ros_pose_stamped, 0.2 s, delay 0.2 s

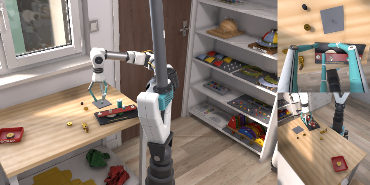R 515 -267 871, 0 0 -100, -94 -34 0, 39, tips 0 -26 198, 23 13 198, -22 13 198. Base. Camera -378 1152 1854, 35 -80 -49, -91 -41 1
pose: {position: {x: 0.5145, y: -0.2671, z: 0.8707}, orientation: {x: 0.819, y: -0.574, z: 0.002, w: 0.001}}
gripper: {position: 0.0393}
thumb: {thumb_x: 0.0000, thumb_y: -0.0257, thumb_z: 0.1980}
index: {index_x: 0.0230, index_y: 0.0133, index_z: 0.1979}
middle: {middle_x: -0.0223, middle_y: 0.0131, middle_z: 0.1980}
base: {forward: 0.0000, left: 0.0000, turn_left: 0.000}

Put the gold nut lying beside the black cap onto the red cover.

pose: {position: {x: 0.6117, y: -0.2571, z: 0.8186}, orientation: {x: 0.988, y: -0.151, z: -0.001, w: -0.002}}
gripper: {position: 0.0491}
thumb: {thumb_x: 0.0000, thumb_y: -0.0310, thumb_z: 0.1998}
index: {index_x: 0.0268, index_y: 0.0157, index_z: 0.1995}
middle: {middle_x: -0.0268, middle_y: 0.0153, middle_z: 0.1997}
base: {forward: 0.0002, left: -0.0002, turn_left: 0.000}
